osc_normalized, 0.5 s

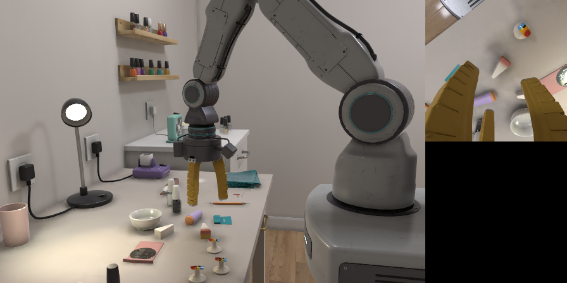R 403 -130 88, 0 0 -100, 29 96 0, 67. Camera 190 686 370, 22 -96 -17, -97 -22 -2

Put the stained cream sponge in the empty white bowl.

[0.022, 0.055, -0.149, 0.001, -0.002, -0.084, -0.32]
